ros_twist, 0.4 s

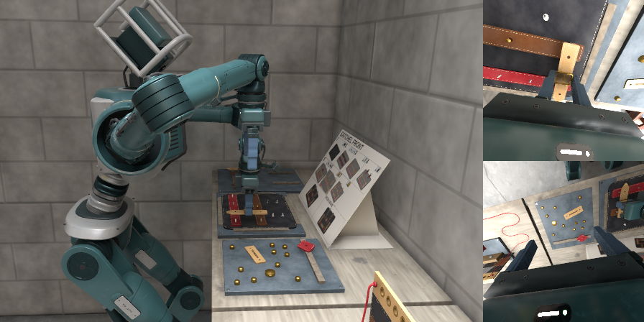R 333 -251 285, 0 0 -100, 0 100 0, 110. L 355 -4 49, -1 1 -100, -4 -100 -1, 31. Base. Camera 244 -1192 539, 7 96 -27, 100 -7 2

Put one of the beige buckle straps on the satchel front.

right_twist: {linear: {x: 0.000, y: 0.000, z: 0.000}, angular: {x: 0.00, y: 0.00, z: 0.00}}
right_gripper: {position: 0.110}
left_twist: {linear: {x: -0.001, y: -0.010, z: -0.025}, angular: {x: -0.01, y: -0.01, z: 0.07}}
left_gripper: {position: 0.021}
cmd_vel: {linear: {x: 0.000, y: 0.000}, angular: {z: 0.000}}
